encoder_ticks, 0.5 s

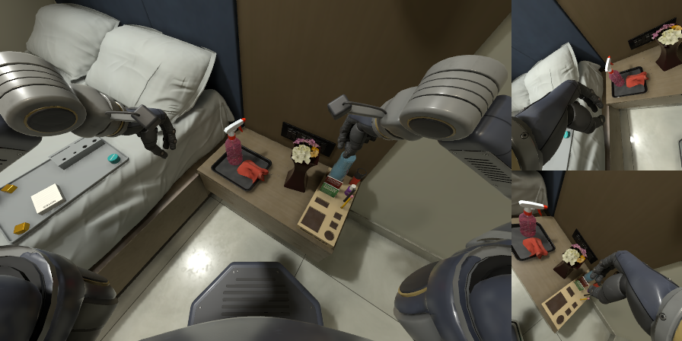R joints 60 88 -58 127 71 -105 66, 403 -216 426, 0 0 -100, 99 -14 0, 12, tips 15 33 124, 23 60 125, 7 60 126, -10 41 66, -22 39 59. L joints 71 94 -62 125 84 -84 45, 404 213 426, 0 0 -100, -99 17 0, 12, tips 15 -33 124, 23 -60 126, 6 -60 125, -10 -41 66, -21 -39 59. Torso joints 258. Base. Head 0 54. Camera 106 -1 757, 58 0 -82, 0 -100 0
2727,3053,1391,3493,2859,855,2796,12,15,33,124,23,60,125,7,60,126,-10,41,66,-22,39,59,2861,3121,1339,3468,3000,1095,2559,12,15,-33,124,23,-60,126,6,-60,125,-10,-41,66,-21,-39,59,258,0,0,2048,2047,2667

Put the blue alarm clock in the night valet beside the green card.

2727,3054,1393,3495,2861,854,2797,12,15,33,124,23,60,125,7,60,126,-10,41,66,-21,39,58,2863,3121,1342,3471,3001,1094,2560,12,15,-33,124,23,-61,126,6,-60,125,-10,-41,66,-21,-39,59,258,50,112,2242,2047,2667
